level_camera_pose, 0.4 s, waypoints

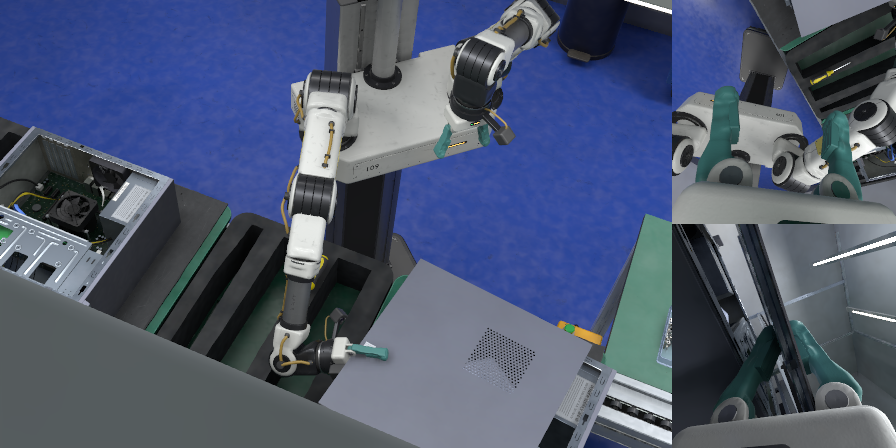R 140 1473 808, 93 -32 -15, -32 -95 7, 2. L 262 1142 1052, 0 100 0, -93 0 -36, 72. Camera 2534, 3 80 61, 100 -3 0
R535868452593468485468405507002 L566786513500600500407500464072

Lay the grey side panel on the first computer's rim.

R535869453593467487467406506000 L566785513500600500407500464072
